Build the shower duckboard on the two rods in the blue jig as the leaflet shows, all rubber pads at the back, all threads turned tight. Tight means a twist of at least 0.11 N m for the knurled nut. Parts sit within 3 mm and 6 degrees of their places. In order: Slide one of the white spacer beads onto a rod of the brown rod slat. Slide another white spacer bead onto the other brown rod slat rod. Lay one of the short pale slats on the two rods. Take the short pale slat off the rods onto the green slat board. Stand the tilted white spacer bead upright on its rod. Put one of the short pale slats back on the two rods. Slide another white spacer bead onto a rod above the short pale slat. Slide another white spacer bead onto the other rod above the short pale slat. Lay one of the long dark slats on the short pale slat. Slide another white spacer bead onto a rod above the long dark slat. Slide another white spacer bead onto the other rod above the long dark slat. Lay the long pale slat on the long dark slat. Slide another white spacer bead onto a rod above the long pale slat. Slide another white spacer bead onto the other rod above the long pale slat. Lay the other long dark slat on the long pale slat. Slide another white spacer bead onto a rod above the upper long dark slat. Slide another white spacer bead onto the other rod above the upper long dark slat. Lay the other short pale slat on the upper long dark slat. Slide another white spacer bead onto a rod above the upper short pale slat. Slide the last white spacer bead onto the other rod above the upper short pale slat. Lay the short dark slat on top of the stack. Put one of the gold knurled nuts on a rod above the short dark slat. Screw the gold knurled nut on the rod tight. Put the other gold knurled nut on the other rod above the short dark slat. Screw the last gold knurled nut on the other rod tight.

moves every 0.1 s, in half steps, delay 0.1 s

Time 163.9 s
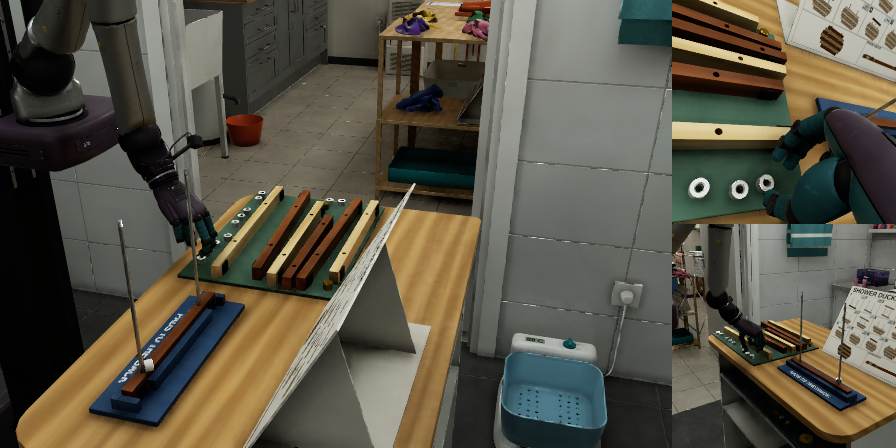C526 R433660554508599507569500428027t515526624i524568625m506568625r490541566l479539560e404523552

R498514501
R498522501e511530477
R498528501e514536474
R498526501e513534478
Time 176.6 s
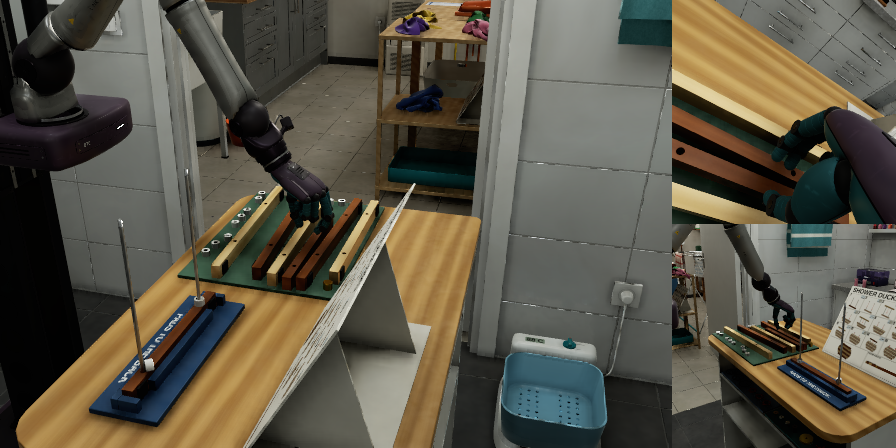C526 R493652564500600504593502463028t515525624i524568625m506568625r490540566l479539560e422526583

R594512551494486500500
R577522542494488500500
R548528527
R521526511
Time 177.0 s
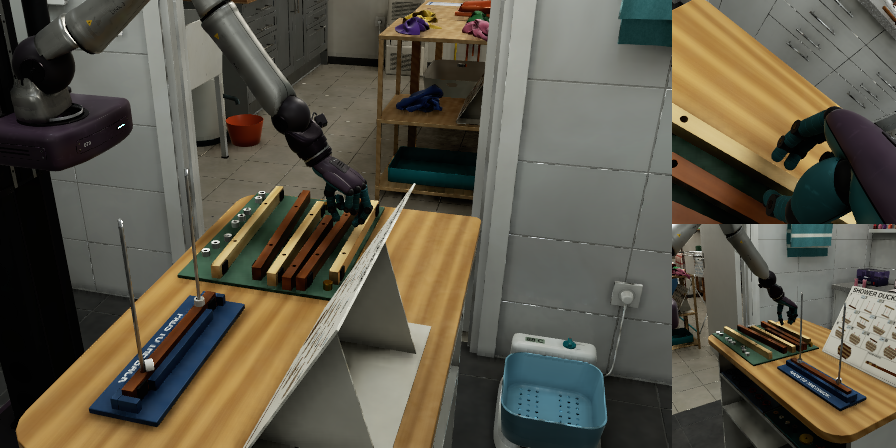C526 R509655573498600501596502471028t515525624i524568625m506568625r490540566l479539560e430535595

R505518502500498500500
hold
hold
hold
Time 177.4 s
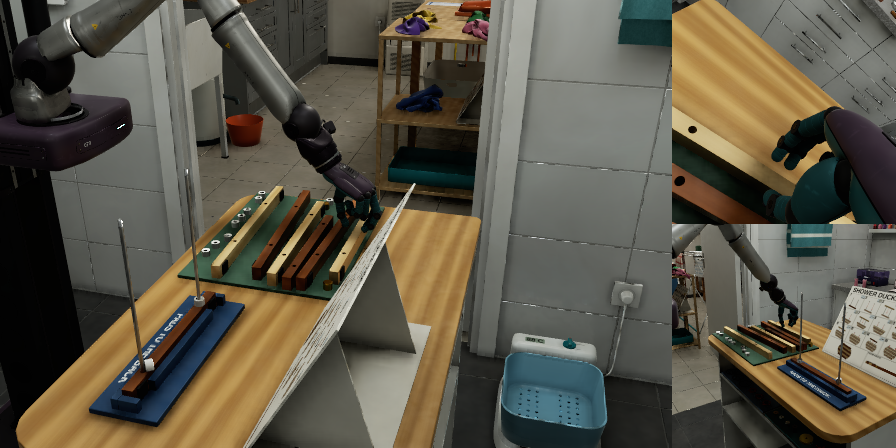C526 R511658574498600500596502472028t515525624i524568625m506568625r490540566l479539560e431537595

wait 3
R497498497
hold
R497498497
hold
hold
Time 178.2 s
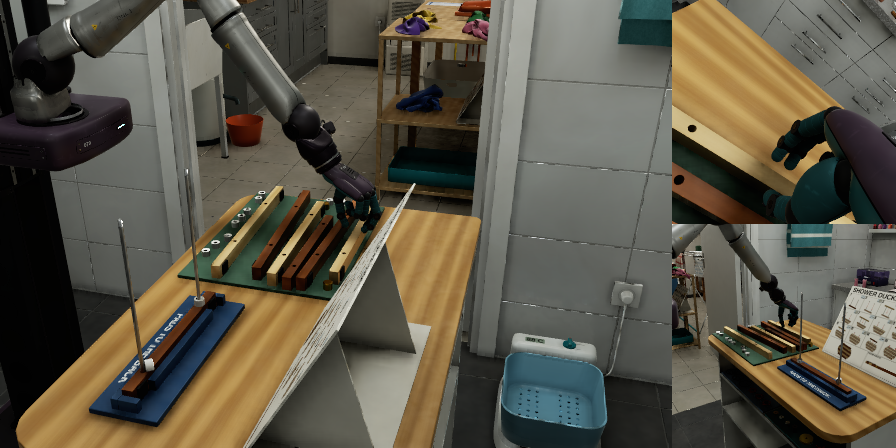C526 R511658574498600500596502472028t515525624i524568625m506568625r490540566l479539560e431537594

R499504496499500498500
R502512493
R502522493
R500526496
R499526498
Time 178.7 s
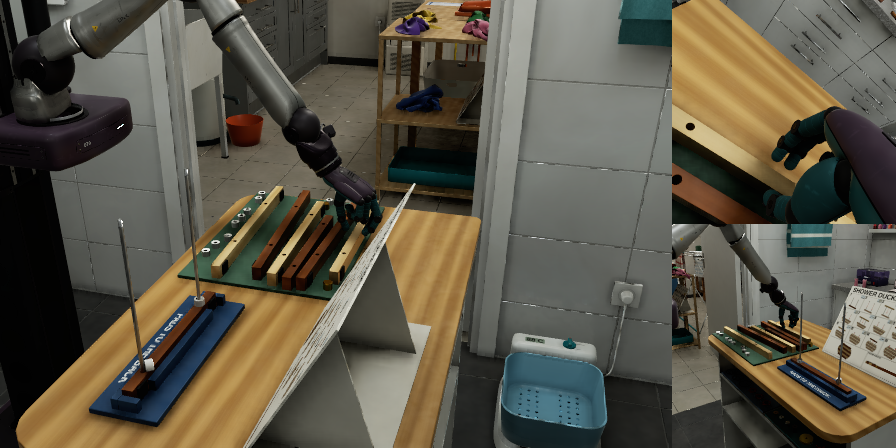C526 R512661573498600500596502472028t515525624i524568625m506568625r490540566l479539560e433540593

R497522499
hold
hold
hold
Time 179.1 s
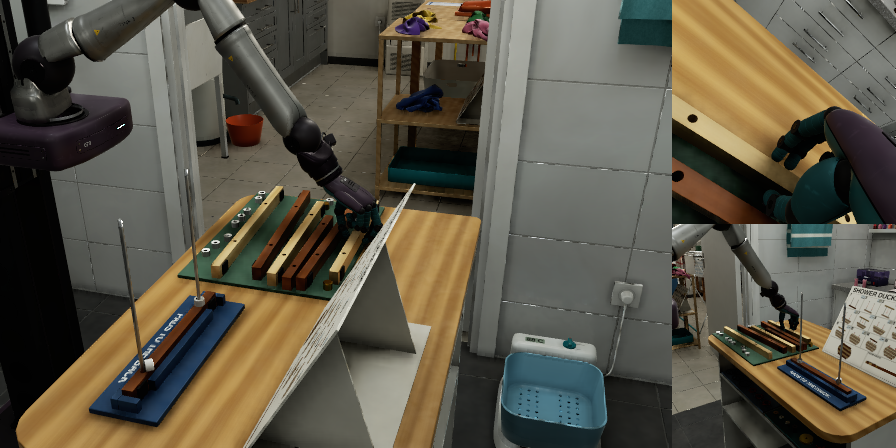C526 R512665573499600500596501472028t515525624i524568625m506568625r490540566l479539560e434542592

Rt500504500i500494500m500494500
Rt500510500i500489500m500489500
Rt500508500i500492500m500493500
Rt500504499i499498499m500498499
Rt501509497i499497498m500497497r500501498l500500498
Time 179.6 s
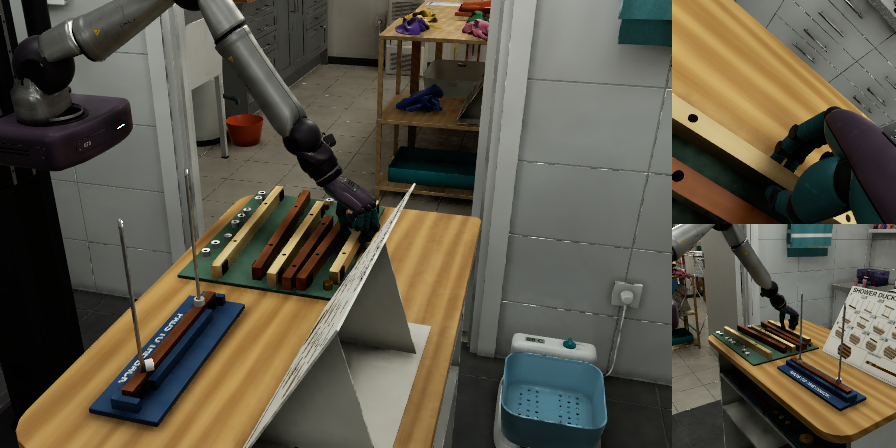C526 R512665573499600500596501472015t515531625i524561626m506561626r490540566l479539560e434542592

Rt502515494i498494497m500494496r500500497l501500497
Rt502515495
R497498499t501514496i499493498m500493498r500500497l501501497
Ri499492498r500500497
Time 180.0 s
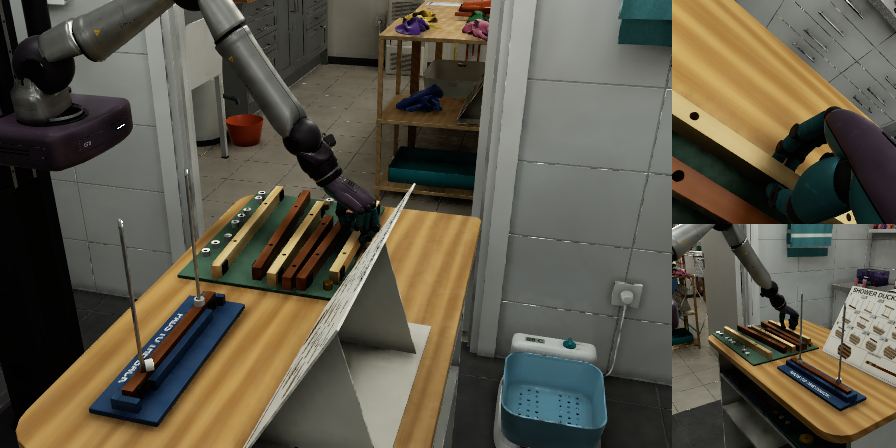C526 R512665573498600500596501472013t515533623i523561625m506561624r490540563l479539557e434542592

Rl500500498
Rm499493497r500500497l500500498
hold
R497496499r500501497l500501498
R497486499
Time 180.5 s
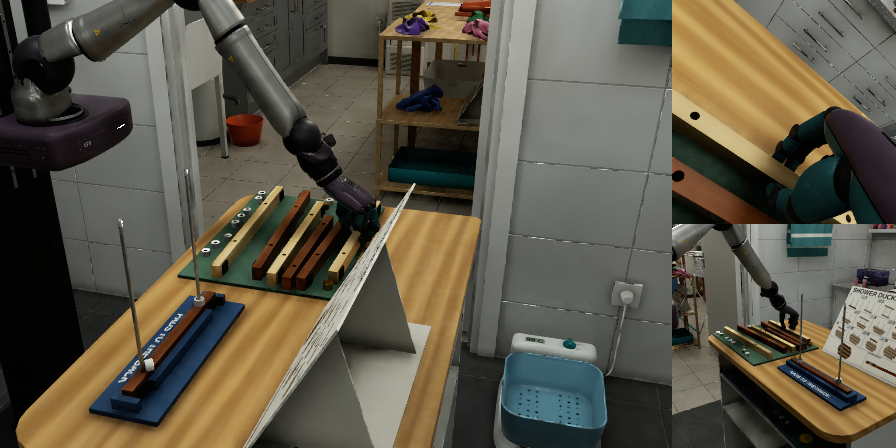C526 R512665573499600500596501472013t515533624i523561625m506561625r490540559l479540554e434542592

R497470499
R497444499r500501498l500501498
R494420496
R482406481
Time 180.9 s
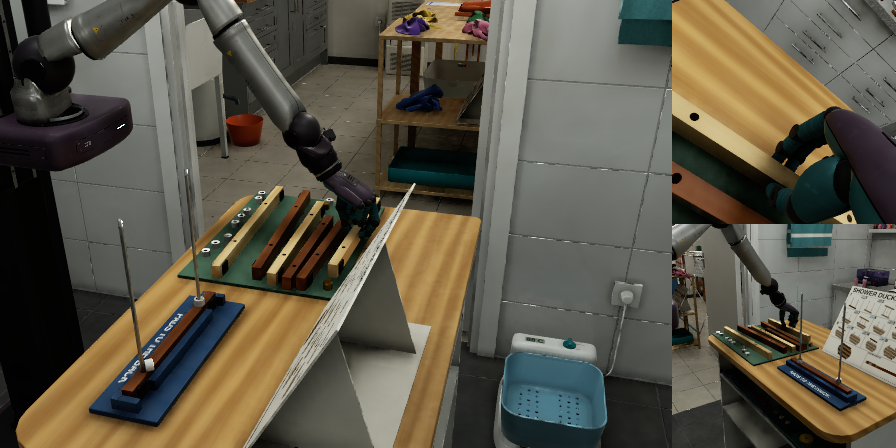C526 R511659573499600500596501472013t515533624i523561625m506561625r490541557l478541552e431536594

R468404461r500502499
R452410439
R439418427
R432422421
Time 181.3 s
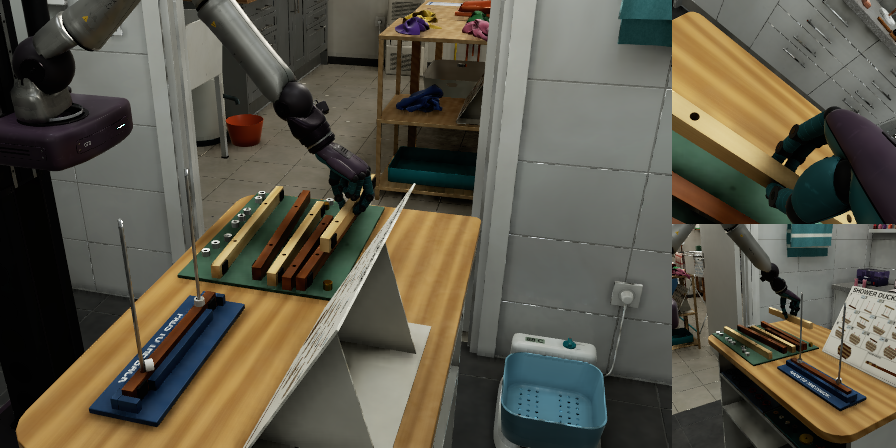C526 R504640564499600500596501472013t515533624i523561625m506561625r490543555l478541551e421523588

R431422419
R431422417
R431424417e423452454
R430424415e423456460
